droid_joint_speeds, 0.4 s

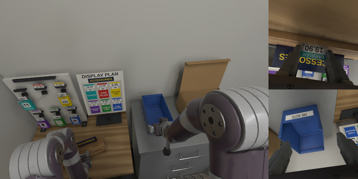R joints 0 -12 36 140 0 -20 0, 370 -188 1049, 61 0 -80, 0 100 0, 94. L joints 10 51 75 77 4 -77 2, 396 261 776, 79 20 -57, -25 97 0, 50. Torso joints 765. Base. Camera 24 -11 1646, 73 -10 -68, -14 -99 0

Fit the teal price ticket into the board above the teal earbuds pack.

[0.00, 0.00, 0.00, 0.00, 0.00, 0.00, 0.00, 0.00, 0.01, 0.00, 0.00, 0.00, -0.01, 0.00, -0.01, 0.50, 0.000, 0.000, 0.000, 0.000]
